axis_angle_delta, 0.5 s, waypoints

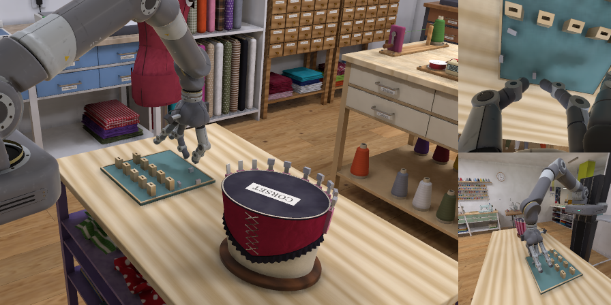R 695 205 850, -1 1 -100, -6 100 1, 18, tips 0 -22 176, 30 122 159, 0 19 178, -30 123 159. Base. Camera -201 -898 1520, 63 65 -42, 73 -68 4

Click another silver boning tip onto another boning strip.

position: 0.1 0.1 -0.7; rotation: 0.59 -0.78 0.17 0.4; gripper: 1.8; thumb: 0.0 0.0 0.0; index: 0.0 0.3 -0.3; middle: 0.0 0.0 0.0; ring: 0.0 0.2 -0.2
base: 0.0 0.0 0.0
